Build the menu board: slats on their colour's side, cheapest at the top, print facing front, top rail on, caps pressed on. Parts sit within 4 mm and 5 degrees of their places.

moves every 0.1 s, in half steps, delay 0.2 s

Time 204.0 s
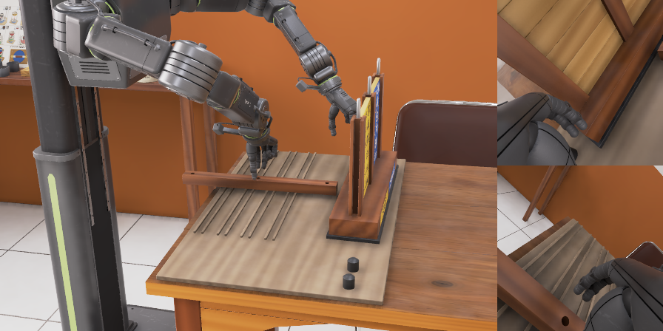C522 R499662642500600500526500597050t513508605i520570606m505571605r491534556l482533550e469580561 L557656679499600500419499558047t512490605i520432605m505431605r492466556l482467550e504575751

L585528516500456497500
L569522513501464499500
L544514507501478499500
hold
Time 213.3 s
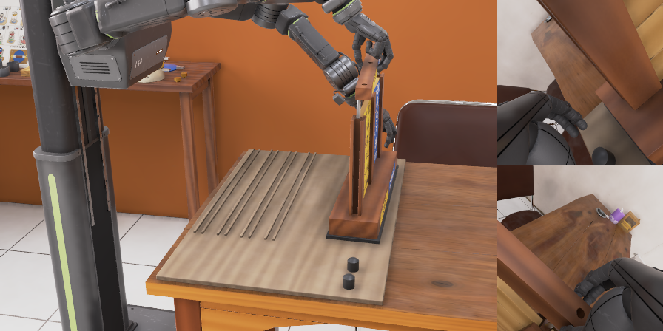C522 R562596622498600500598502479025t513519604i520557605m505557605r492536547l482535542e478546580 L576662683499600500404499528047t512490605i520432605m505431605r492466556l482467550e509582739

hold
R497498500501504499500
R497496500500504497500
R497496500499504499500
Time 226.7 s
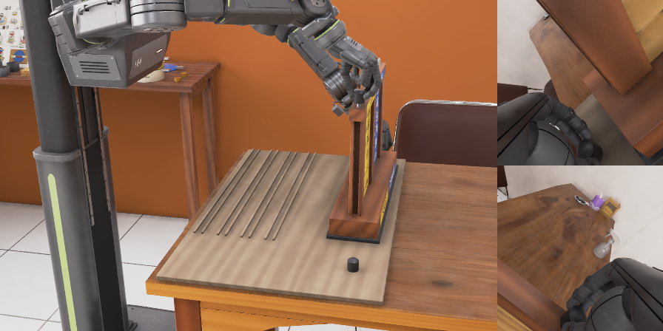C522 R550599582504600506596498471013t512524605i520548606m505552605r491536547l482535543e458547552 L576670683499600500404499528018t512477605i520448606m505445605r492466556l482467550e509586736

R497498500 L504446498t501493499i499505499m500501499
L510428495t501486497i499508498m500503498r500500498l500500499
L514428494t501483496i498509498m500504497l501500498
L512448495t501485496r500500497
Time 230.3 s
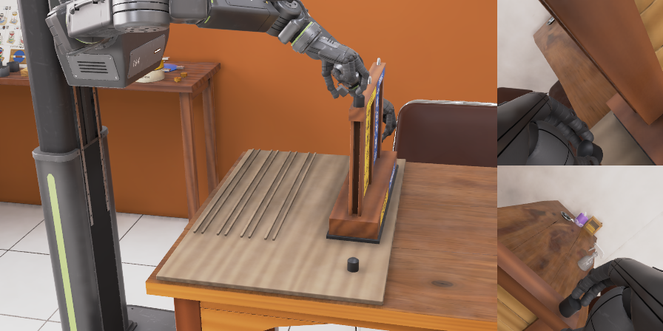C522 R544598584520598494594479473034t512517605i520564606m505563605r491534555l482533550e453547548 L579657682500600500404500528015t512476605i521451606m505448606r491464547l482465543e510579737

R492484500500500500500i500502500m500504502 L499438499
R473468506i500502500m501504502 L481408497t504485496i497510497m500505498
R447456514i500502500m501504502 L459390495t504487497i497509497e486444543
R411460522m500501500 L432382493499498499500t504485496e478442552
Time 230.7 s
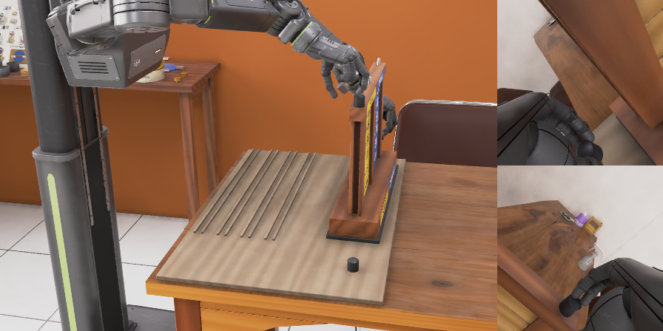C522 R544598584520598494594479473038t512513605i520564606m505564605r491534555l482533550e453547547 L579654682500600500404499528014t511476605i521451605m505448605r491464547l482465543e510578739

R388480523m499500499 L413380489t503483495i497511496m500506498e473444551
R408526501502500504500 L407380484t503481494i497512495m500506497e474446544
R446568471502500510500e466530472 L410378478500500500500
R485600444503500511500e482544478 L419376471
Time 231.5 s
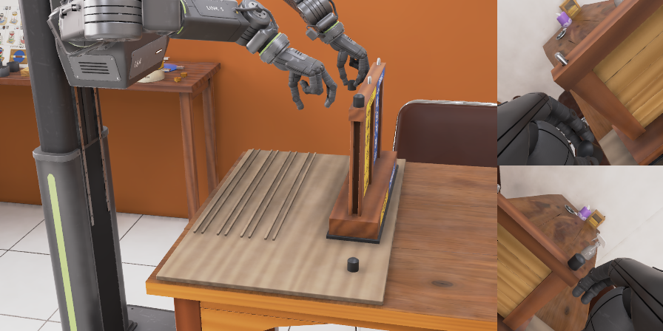C522 R528605580516599496595483473042t512512605i520566606m505567606r491534556l482533550e441550540 L559617677501600500404501528015t512477605i521451606m505448605r491464547l482465543e503561752

R531618423502500510500 L529396437
R532620422502500510500e527548508 L559432443
R532620422503500508500e538550515 L575464455
R534618423502500507500e544550520 L577490467
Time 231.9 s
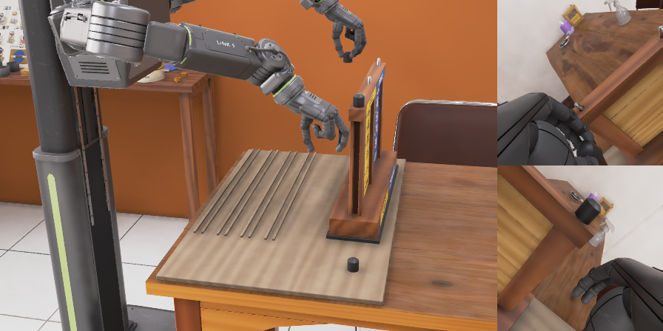C522 R532624568510599497596489473042t512512605i520566606m505567606r491534556l482533550e443558539 L557598668501600500404501527015t512477605i521451606m505448605r491464547l482465543e505553746

R532616424502500507500 L569500476500500497500
R531616426502502507500 L547504486
R530612427502502507500e547574534
R526596438500502506500e542574534
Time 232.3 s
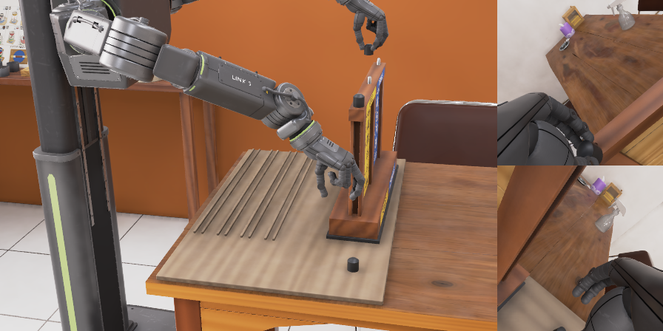C522 R538643556505600499596495473042t512512605i520566606m505567606r491534556l482533550e449565542 L569594662500600500404501528015t512477605i521451606m505448605r491464547l482465543e510551736

R523574451499500504500e539560535
R514546469
R508522485500500500500
hold
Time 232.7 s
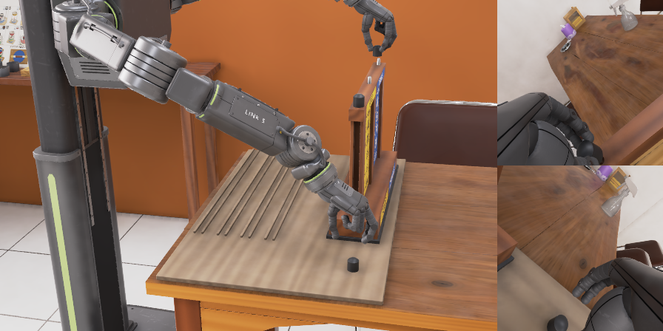C522 R542659546500600500596500472042t512512605i520566606m505567606r491534556l482533550e455575546 L572594661502600500404502528015t512477605i521451606m505448605r491464547l482465543e511552734

hold
hold
hold
hold
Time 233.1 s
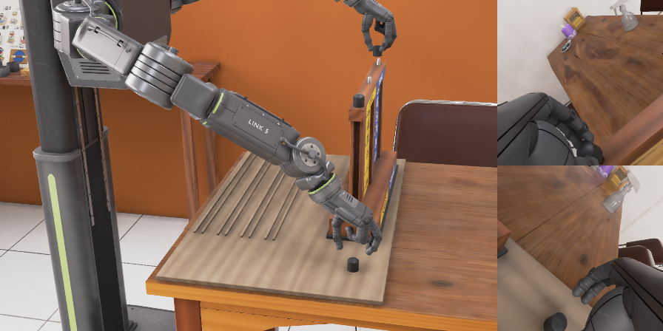C522 R543662544500600500596500472042t512512605i520566606m505567606r491534556l482533550e457578548 L572594661502600500404502527015t512477605i521451606m505448605r491464547l482465543e511552734

hold
R497500503
R498500506 L497498503
Lt504481495i497513495m500505499
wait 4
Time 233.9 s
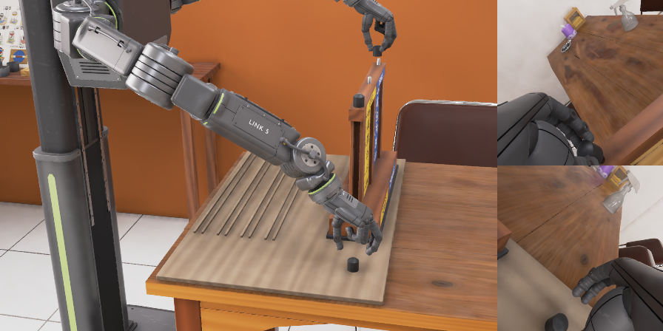C522 R544662544500600500596500472042t512512605i520566606m505567606r491534556l482533550e457578548 L572594661502600500404502527015t512476605i521451606m505448606r491464547l482465543e511552734

R496516502t500505500i500495500m500494500 L502504504499502501500
R494534500 L506510505500502503500
R494542500499500501500t500506500i500494500m500494500 L509514508
R494538500t500505500i500494500m500494500 L509516508
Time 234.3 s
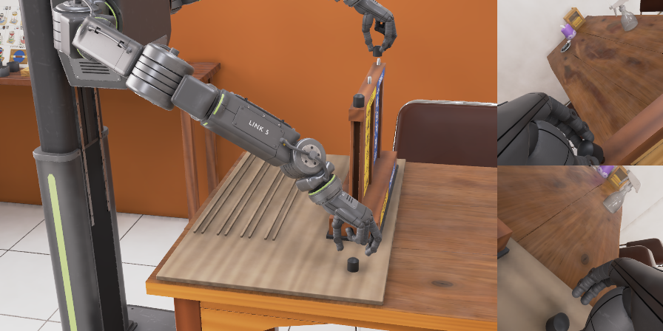C522 R543663544500600500596500472037t512514605i520564606m505564606r491534556l482533550e457578548 L572595661501600499404502528015t512476605i521451606m506448606r491464547l482465543e511552734

R496524502t500505500i500494500m500494500 L504516504
Rt500505500i500494500m500494500 L500516503
Rt500506500i500494500m500494500
R497500503t500506500i500494500m500494500
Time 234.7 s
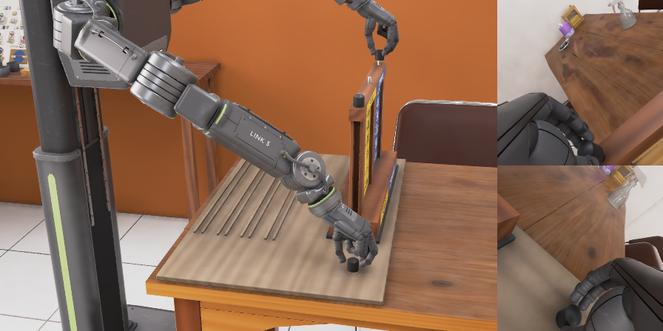C522 R543669544499600500596501472024t513520605i520556606m505557606r491534556l482533550e458582550 L574597662500600500404500528015t512476605i521451606m506448606r491464547l482465543e511553734

R499500501t500504500i500494500m500494500
Rt500505499i499497499m500498499 L497500500
Rt501512496i499495498m500496497r500500498l500500498
R499496501t502519494i498493497m500494496l501500498
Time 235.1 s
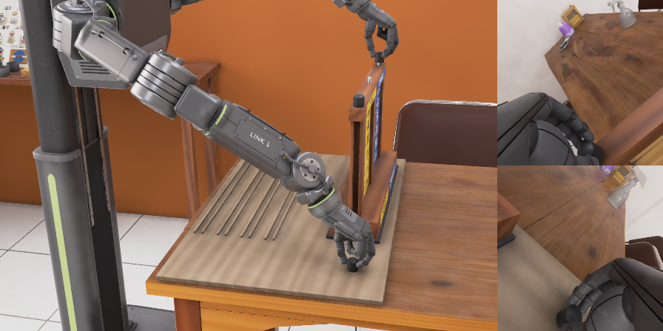C522 R543670544499600500596500472017t512522606i520552606m505552607r491534556l482533550e459583551 L574598662501600500404501528015t512476605i521451606m506448606r491464547l482465543e511554734

R501472501t502519493i499492497m500492496r500500497
R504444501t502517494l501500498
R510428498i499491497r500500498
R514428496i498491497r500500498l500500498e504462496
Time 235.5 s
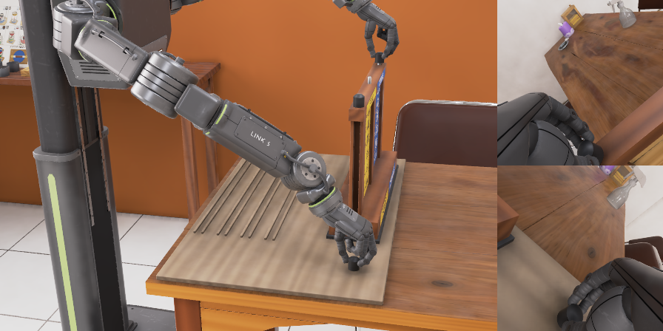C522 R544668544499600500596500472015t513525604i520552606m505552605r491534553l483533548e459583551 L574599662500600500404500528015t512476605i521451606m506448606r491464547l482465543e511554734

R513448498
Rr500500498l500500498
R501486501 Lt505482494m499506497
Rr500500498l500501498
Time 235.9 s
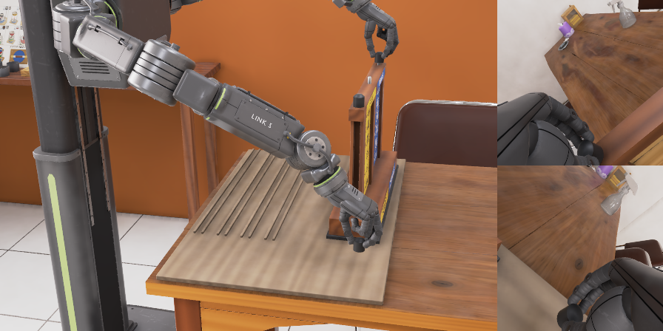C522 R546658543499600500596500472015t513525604i520552606m505552605r492534551l482533546e458577549 L574598662501600500404501528015t512476605i521451606m506448606r491464547l482465543e511554734

hold
hold
Rr500501499l500501499 L497500503t501486496i497510496m500503499
L497502503t500495499i499503499m500501500
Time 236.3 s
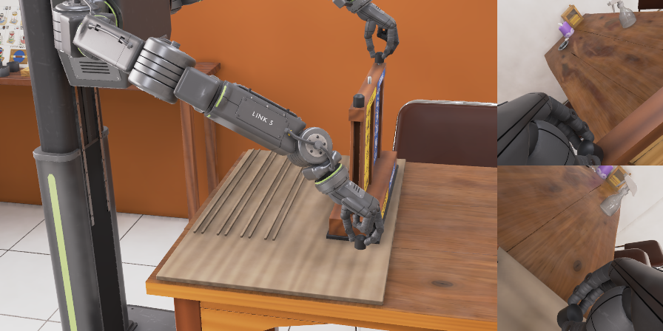C522 R546657543499600500596500472015t513525604i520552606m505552605r492534549l482534544e458576549 L574598662500600500404500528014t514476605i521451606m505449605r491464547l482465543e511554734

L499504501t500501500i500499500m500499500
L499506501t500501500m500499500
Rr500501499 Lt500502500i500499500m500498500
Lt500502500i500498500m500497500
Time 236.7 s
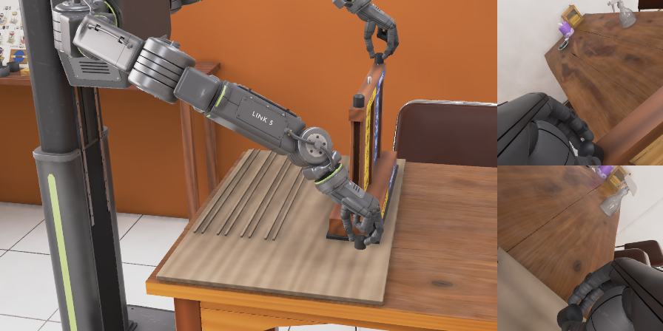C522 R546657543499600500596500472015t513525604i520552606m505552605r492535548l482535543e458576549 L574599662501600500404501528017t514478605i521449606m505448605r491464547l482465543e511554734

L496492502t500505500i500493500m500494500r500501501l500500501
L493482502499500499500t499506499i499489499m500492500l501502502
L485472505497500492500t499504499i499491499r500502505l500501503
L475470507495500485500t499501500m501497500r500501504
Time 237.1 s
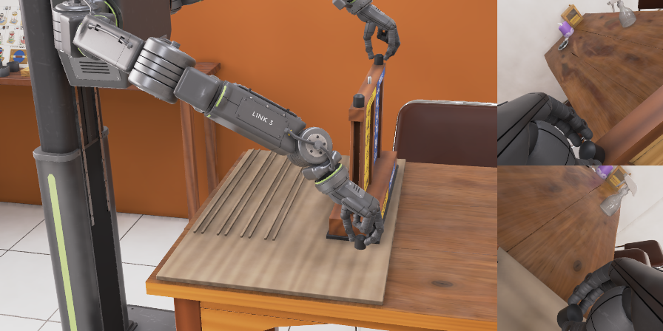C522 R546657543499600500596500472015t513525604i520552606m505552605r492535547l482535543e458576549 L574599662500600500404501528026t514482605i521445606m505443605r491465547l482465543e511554734

L465480512493500475500t499499500i500499500l500501505
L460492512493500472500r500500502e481500542
L468504512495500479500
L481510507r500500502
